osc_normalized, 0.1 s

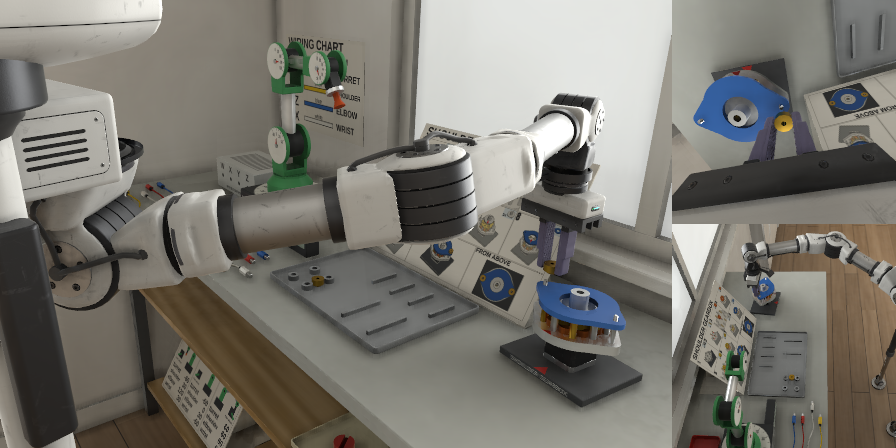R 840 -251 147, 1 1 -100, 24 97 1, 23. Base. Camera -10 -605 538, 67 65 -36, 69 -72 0

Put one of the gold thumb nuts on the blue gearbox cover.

[-0.011, 0.004, -0.004, 0.000, 0.000, 0.000, 0.79, 0.000, 0.000, 0.000]
